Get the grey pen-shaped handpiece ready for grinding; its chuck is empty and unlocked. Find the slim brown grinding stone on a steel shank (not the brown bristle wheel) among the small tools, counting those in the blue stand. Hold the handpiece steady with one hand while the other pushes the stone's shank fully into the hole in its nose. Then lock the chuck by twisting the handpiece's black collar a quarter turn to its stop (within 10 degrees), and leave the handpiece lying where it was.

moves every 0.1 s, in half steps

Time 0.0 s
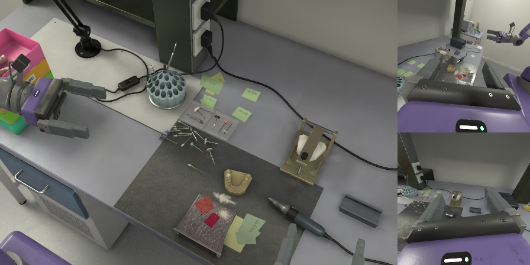C556 R550667307538507592590476465094e499594243 L448670373598508480481496402094e372603348

R500500500500500500460
R502506504498496501460
R502514510496492502460
R506526517495484503465
R510536526492476502500
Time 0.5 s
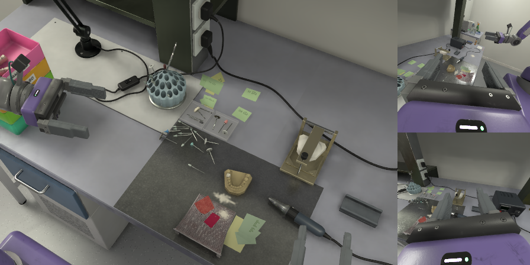C556 R551671310529510595594476474054e503596243 L448670373598508480481496402094e372603348

R513546532490470502500
R512550534489468505500
R512552534489468505500
R512552534488468503500
R514552533488468503500
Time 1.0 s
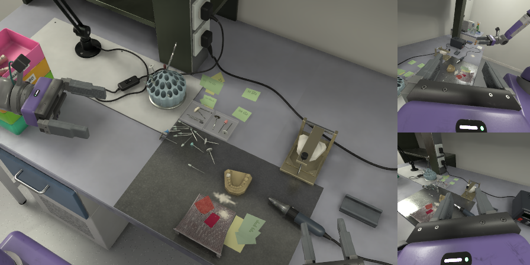C556 R554685320499521598598479506052e519606246 L448670373598508480481496402094e372603348

R513552532488466503500
R513552532488466503500
R513552532489468505500
R512550530489468505500
R514550529488468503500
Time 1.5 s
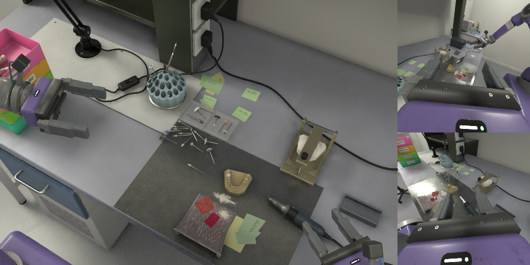C556 R558699328467530589591485539052e533621255 L448670373598508480481496402094e372603348

R514550529488468503500
R514552529488468503500
R515550531488468503500
R516550530488468503500
R516550528488468503500
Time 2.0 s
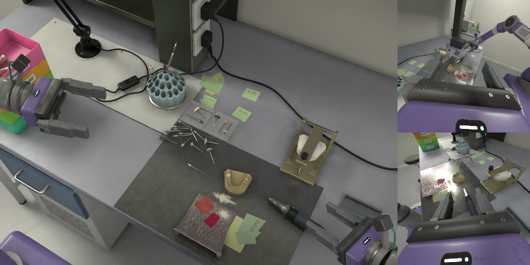C556 R562713336440538570574495567052e542643269 L448670373598508480481496402094e372603348

R515548526490470502500
R510544522492476502500
R506538517495484503500
R502528513498492501500
R498518505
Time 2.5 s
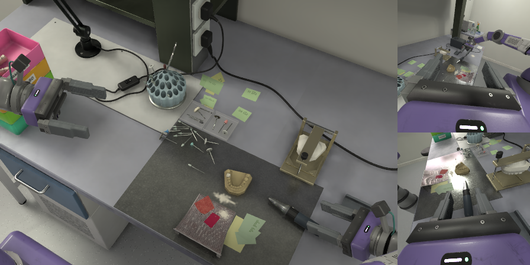C556 R563724341428540557562500579052e543667281 L448670373598508480481496402094e372603348

R499508503
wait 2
R502500499
hold
R498506501
R495516504
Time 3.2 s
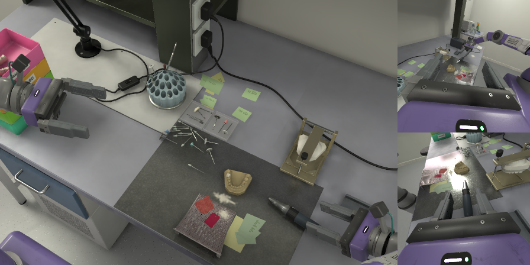C556 R563725341428540557562500578052e543668281 L448670373598508480481496402094e372603348

R493530508
R492544511
R492548511
R493540508
R494528507
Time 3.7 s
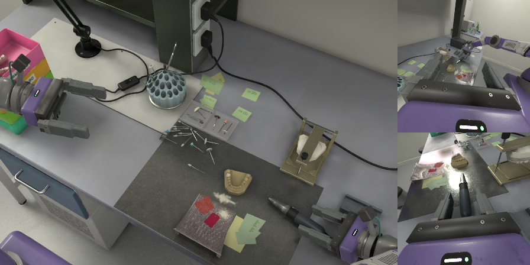C556 R561735343428540557562500578052e542678283 L448670373598508480481496402094e372603348

R497518504
R498508501
hold
hold
R500500500500500500460
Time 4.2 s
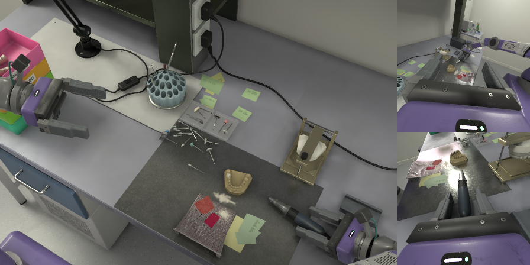C556 R560738344428540557562500578052e541680284 L448670373598508480481496402094e372603348

R500500500500502500460
R500500500500502500460
R500500500500500500500
hold
R500502500500500500460
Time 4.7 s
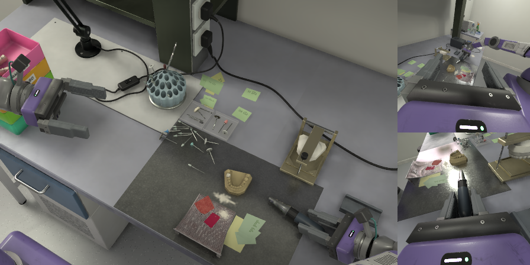C556 R560737344429540557563500578029e541679283 L448670373598508480481496402094e372603348

hold
hold
hold
hold
R496488502 L505506515499496503460
R494472501499500503500 L509514533495490504460
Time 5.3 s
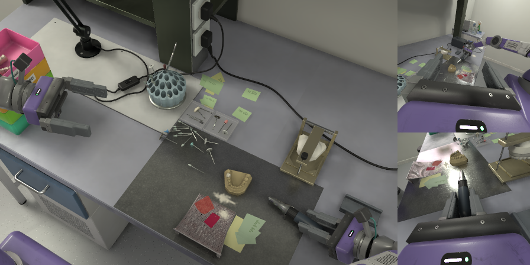C556 R560736344429540557563500578029e542678283 L449671376598509482483495402094e372603349

R490446502498502505500 L514526558493484508460
R484430503497504508500 L520534579493478512500
R474428506497504512500 L523540591492474515460
R461440507498506519500 L523542595489472514460
R449458509494510525500 L525544599487470515465
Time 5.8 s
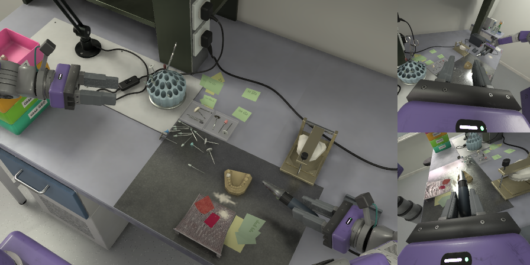C556 R552720345427533560566510574029e543657281 L455681398598519502505485401036e376608356

R440470509491512528500 L525542599490470516500
R434478511492512530500 L522542598490470516500
R434480511493512532500 L522544598490470516500
R434480511493512532500 L520544599490470516500
R434480511493512532500 L522544598490470516500
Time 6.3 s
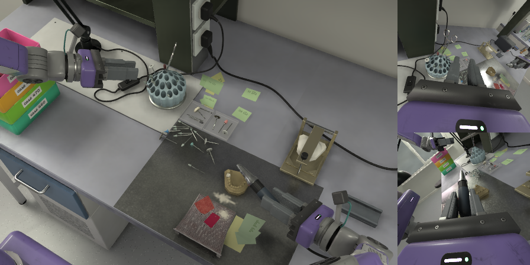C556 R536715348427518566568533565029e542647278 L461692423591533523531479407022e384616365

R434480511491512533500 L521544596490470516500
R438480510492512530500 L521544592489472514500
R446480508492510526500 L520542575492478511500
R457482507495508522500 L519540555495484509500
R471486505498506514500 L515532533498490505500
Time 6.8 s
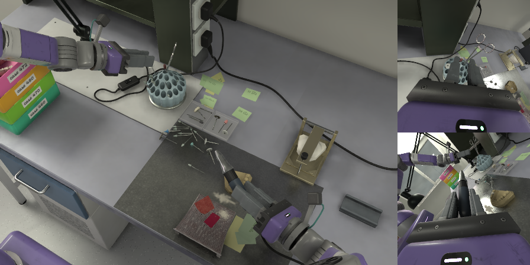C556 R520709351432503573562556555029e541642276 L467704445580546539553476419022e394626372

R486492502499502507500 L510522515
R494496501499500503500 L505510506500498500500
L501504502
hold
hold
hold
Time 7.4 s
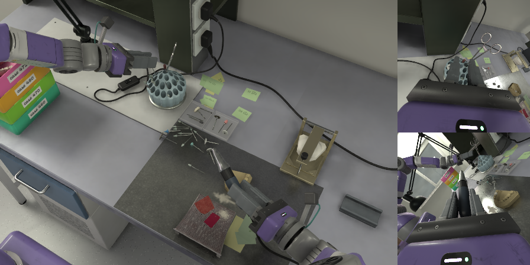C556 R518708352433503574561557554029e541641276 L468707446579546540555476420022e396629374

L506504504500500500494
L512510507
L520516510
L526520512
L523516511
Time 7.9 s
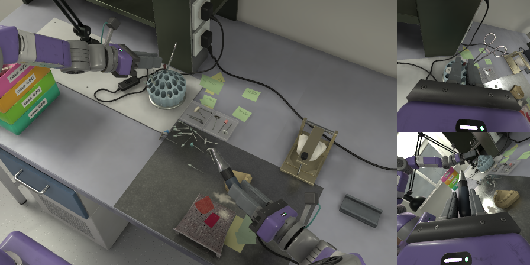C556 R518708352433503574562557554029e541641276 L472710448579547540555476420016e399633375

L517512507
L514508507
L512506506
L510506506
L507506506
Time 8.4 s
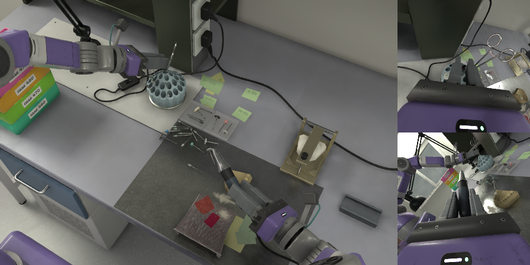C556 R519708352433503574562557554029e541641276 L476712450579547540554476420016e402637377

L510506506
L510506506
L508506503
L505502502
L503502501
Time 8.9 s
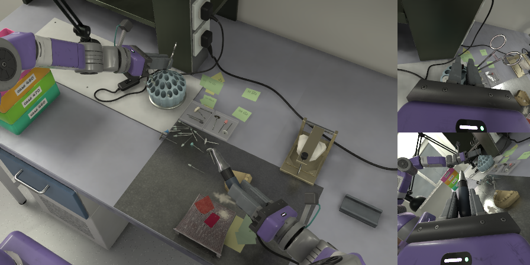C556 R518708352433503574562557554029e541641276 L479714451579546540555476420016e403639377

hold
hold
hold
L500500500498500501484
hold
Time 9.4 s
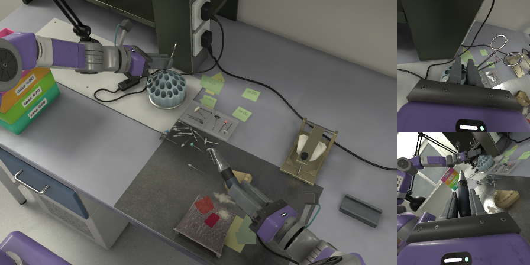C556 R518708352433503574562557554029e541641276 L479714452579547540555476420016e404639377

hold
hold
hold
hold
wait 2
L501490502
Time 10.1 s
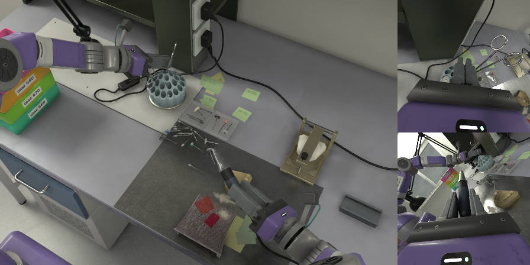C556 R518708352433503574562557554029e541641276 L479714452579547540555476420006e404639377

L501480506
L501464511
L497454512
L486448504
L475450494
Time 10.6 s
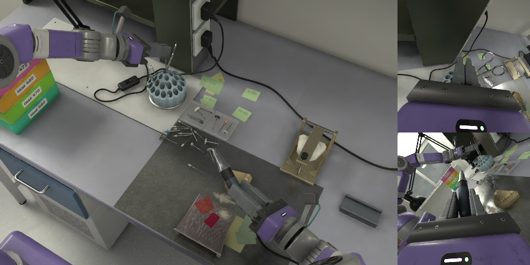C556 R519708352433503574561557554029e541641276 L478704454579547540555476420006e404634375

L469458477496500495500
L470470456489500492500
L482480440483498488500
L497488428477498484500e479462479
L508494423474496482500
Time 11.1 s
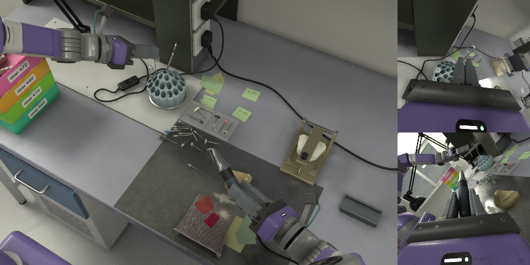C556 R518708352433503574561557554029e541641276 L472696441582544535553462424006e396622370

L511496421473496480500
L509496421473496480500
L511496420473498480500
L516496422473498480500
L522498425473496480500
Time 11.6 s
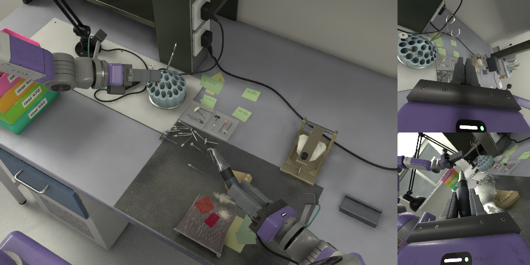C556 R518708352433503574561557554029e541641276 L475695419589536528546434440006e391617366

L534498431471496481500
L545500436473496480500
L555502438473496480500
L560502440473496480500
L559502443474496482500
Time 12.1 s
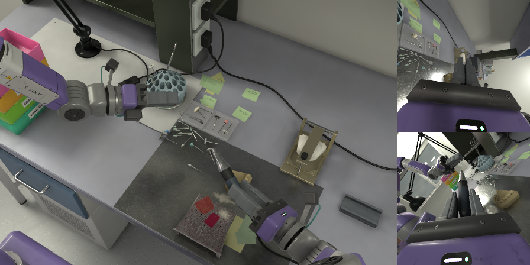C556 R518708352433503574562557554029e541641276 L488695401594526524533413463006e395618367

L557502444476498483500
L548504448480498485500
L538506455486498489500
L526506466
L516508477
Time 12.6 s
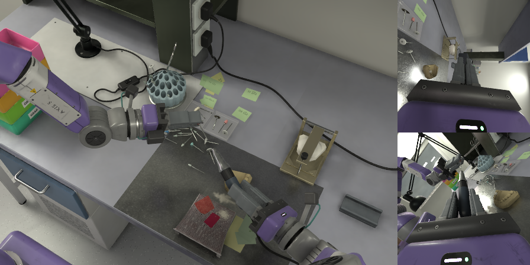C556 R519708352433503574562557554029e541641276 L500696388596519522523405478006e402623369

L508506485500500500500
hold
hold
L500500500
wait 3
L503500496497500499500
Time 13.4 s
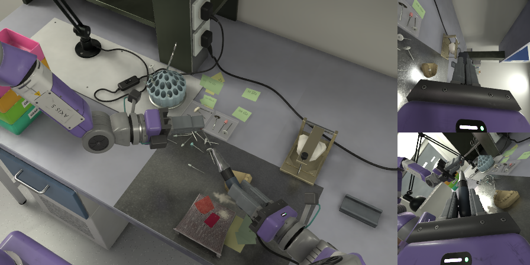C556 R519708352433503574562557554029e541641276 L501697386596519522523405478006e404623369

L505502496
L505502496
L504502494
L504502494
L504502494
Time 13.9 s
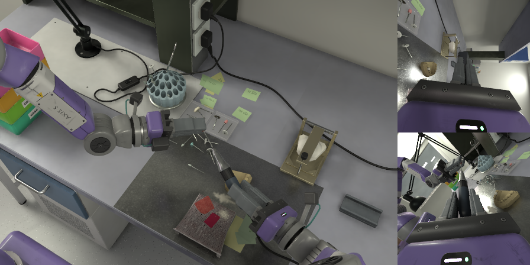C556 R518708352433503574562557554029e541641276 L502698385596518522523405479006e405624370

L503502492
L505502491
L505502491
L505502491
L505502491
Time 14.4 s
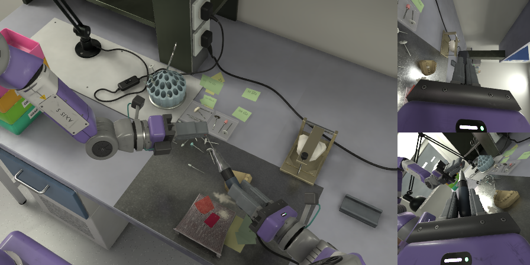C556 R519708352433503574562557554029e541641276 L503698383596518522523405479006e406624370

L505504491
L505504491
L505502491
L505502491
L505504491
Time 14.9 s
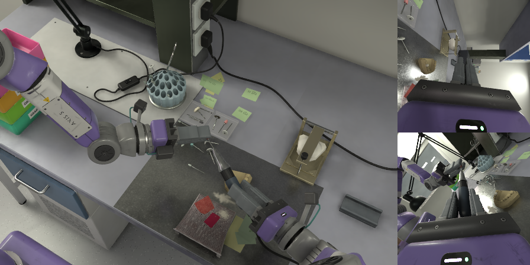C556 R518708352433503574561557554029e541641276 L504699380596518522523405479006e408625369

L505504491
L505502491
L505502491
L505502491
hold
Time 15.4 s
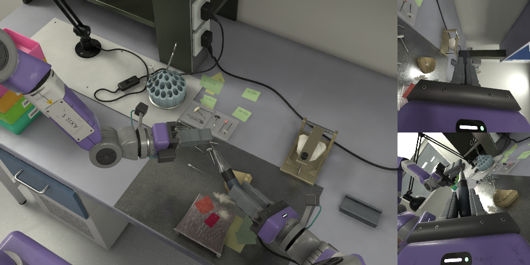C556 R519709351433503574562557554029e541641276 L505700379596518523523405479006e409625369

R500500500 L500500500500500500500
L500500500500502500500
hold
R498498501
hold
hold
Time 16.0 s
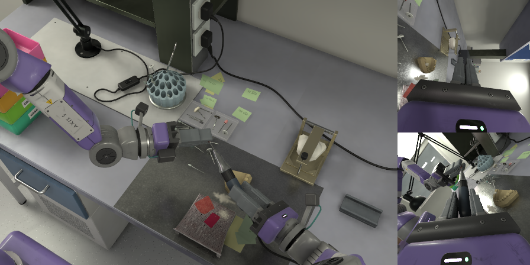C556 R519709351433503574562557554029e541642276 L505700379596518522523405479006e409626370

L500498500500500500524
hold
L499500498
hold
hold
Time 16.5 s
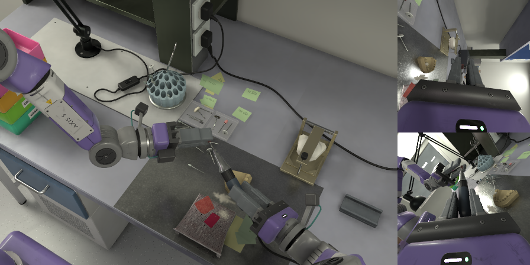C556 R519709351433503574561557554029e541642276 L505700379596518522523405479025e409625369

hold
L500500500500502500514
L502500499500506500500
L502498499501510497500
L504498498504518494500
